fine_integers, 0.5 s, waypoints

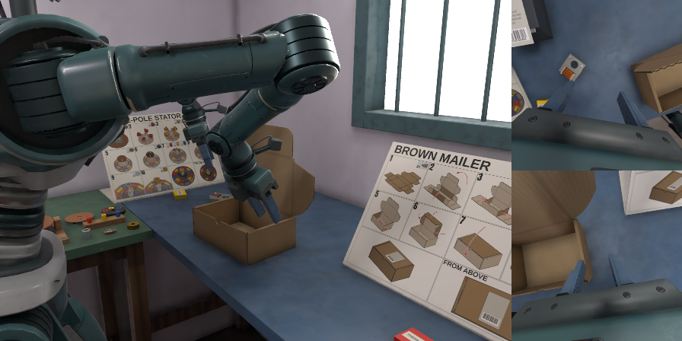R 444 -40 127, 48 9 -87, 21 -98 1, 43. L 470 372 162, 26 -8 -96, -41 -91 -4, 80. Base. Camera 29 -802 451, 44 86 -25, 89 -46 -2
44433,-3985,12714,-29844,-3188,-7802,4331,46991,37248,16195,30207,-6516,4320,7971,0,0,0

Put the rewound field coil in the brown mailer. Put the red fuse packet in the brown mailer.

46432,-17179,17052,-30429,-2419,-6046,9481,51860,44743,10485,28261,-11541,3073,7971,-65,-19,3
